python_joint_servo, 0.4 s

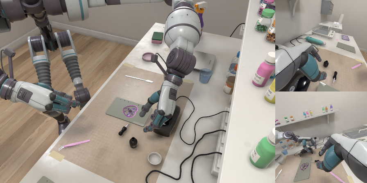R joints 81 30 -34 119 -112 66 -130, 681 67 192, -20 71 -68, 91 39 14, 15, tips 22 32 153, 23 80 154, 9 54 92. L joints -39 111 63 100 122 -32 15, 770 301 87, -13 -60 -79, -99 16 4, 29, tips 22 -24 153, 22 -92 155, 9 -54 93. Torso joints 276. Camera 1212 105 700, -67 25 -69, 35 94 0
right.servo_j([1.421, 0.531, -0.602, 2.071, -1.959, 1.151, -2.264])
right.gripper.move(0.015)
right.move_thumb(0.022, 0.032, 0.153)
right.move_index(0.023, 0.080, 0.154)
right.move_middle(0.009, 0.054, 0.092)
left.servo_j([-0.684, 1.930, 1.105, 1.752, 2.123, -0.563, 0.263])
left.gripper.move(0.029)
left.move_thumb(0.022, -0.024, 0.153)
left.move_index(0.022, -0.092, 0.155)
left.move_middle(0.009, -0.054, 0.093)
torso.move(0.276)

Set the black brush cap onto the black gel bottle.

right.servo_j([1.407, 0.479, -0.657, 1.930, -1.874, 1.144, -2.433])
right.gripper.move(0.019)
right.move_thumb(0.021, 0.031, 0.153)
right.move_index(0.022, 0.085, 0.155)
right.move_middle(0.008, 0.054, 0.093)
left.servo_j([-0.847, 1.975, 1.258, 1.589, 2.440, -0.652, -0.064])
left.move_middle(0.008, -0.055, 0.093)
